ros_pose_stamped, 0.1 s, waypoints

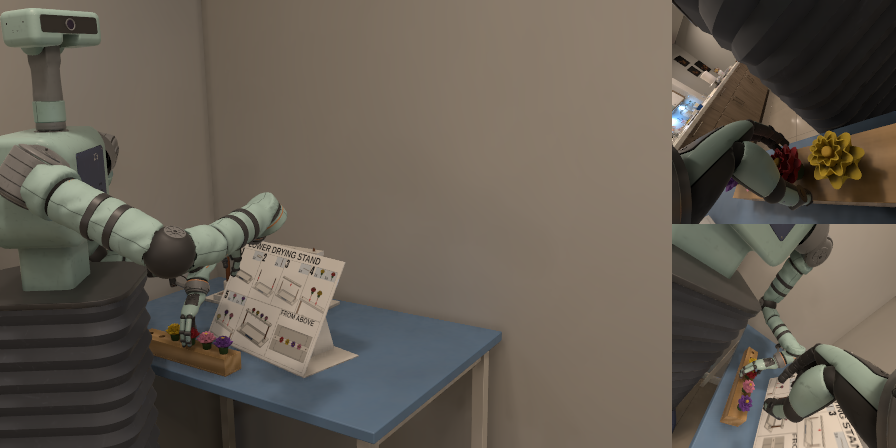R 350 25 305, -18 20 -96, -52 81 27, 15, tips 13 20 104, 13 59 105, 6 36 62. L 212 226 65, -1 -1 -100, 7 100 -1, 58, tips 12 -4 105, 20 -74 105, 6 -75 105. Base. Camera 551 -1570 746, 3 98 -21, 100 -3 -2
right_pose: {position: {x: 0.3505, y: 0.0252, z: 0.3055}, orientation: {x: 0.280, y: -0.950, z: -0.122, w: 0.061}}
right_gripper: {position: 0.0150}
right_thumb: {thumb_x: 0.0129, thumb_y: 0.0201, thumb_z: 0.1045}
right_index: {index_x: 0.0129, index_y: 0.0590, index_z: 0.1053}
right_middle: {middle_x: 0.0055, middle_y: 0.0364, middle_z: 0.0624}
left_pose: {position: {x: 0.2122, y: 0.2263, z: 0.0652}, orientation: {x: -0.036, y: -0.999, z: 0.003, w: 0.003}}
left_gripper: {position: 0.0579}
left_thumb: {thumb_x: 0.0124, thumb_y: -0.0040, thumb_z: 0.1050}
left_index: {index_x: 0.0203, index_y: -0.0745, index_z: 0.1055}
left_middle: {middle_x: 0.0056, middle_y: -0.0746, middle_z: 0.1052}
base: {forward: 0.0000, left: 0.0000, turn_left: 0.000}

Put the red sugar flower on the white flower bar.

right_pose: {position: {x: 0.3497, y: 0.0262, z: 0.3059}, orientation: {x: 0.280, y: -0.951, z: -0.117, w: 0.058}}
right_gripper: {position: 0.0160}
right_thumb: {thumb_x: 0.0129, thumb_y: 0.0199, thumb_z: 0.1045}
right_index: {index_x: 0.0130, index_y: 0.0595, index_z: 0.1053}
right_middle: {middle_x: 0.0055, middle_y: 0.0357, middle_z: 0.0619}
left_pose: {position: {x: 0.2121, y: 0.2262, z: 0.0604}, orientation: {x: -0.032, y: -0.999, z: 0.002, w: 0.002}}
left_gripper: {position: 0.0554}
left_thumb: {thumb_x: 0.0124, thumb_y: -0.0049, thumb_z: 0.1045}
left_index: {index_x: 0.0203, index_y: -0.0715, index_z: 0.1055}
left_middle: {middle_x: 0.0056, middle_y: -0.0706, middle_z: 0.1052}
base: {forward: -0.0002, left: 0.0004, turn_left: 0.000}
